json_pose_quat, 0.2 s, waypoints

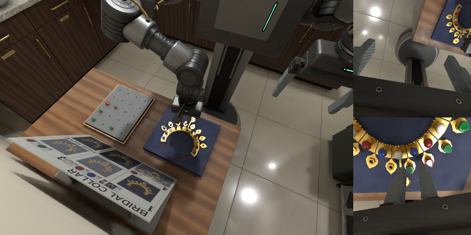R 467 -92 57, 0 -1 -100, 13 -99 0, 20. L 500 181 382, 0 0 -100, 0 -100 0, 110. Base. Camera 826 -6 679, -49 -17 -85, -37 93 3
{"right": {"position": [0.467, -0.092, 0.057], "rotation": [0.002, 0.998, 0.065, -0.001], "gripper": 0.020}, "left": {"position": [0.500, 0.181, 0.382], "rotation": [0.000, 1.000, 0.000, -0.001], "gripper": 0.110}, "base": [0.000, 0.000, 0.000]}

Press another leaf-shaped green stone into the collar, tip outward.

{"right": {"position": [0.483, -0.123, 0.076], "rotation": [0.003, 0.991, 0.130, -0.001], "gripper": 0.026}, "left": {"position": [0.500, 0.180, 0.382]}}
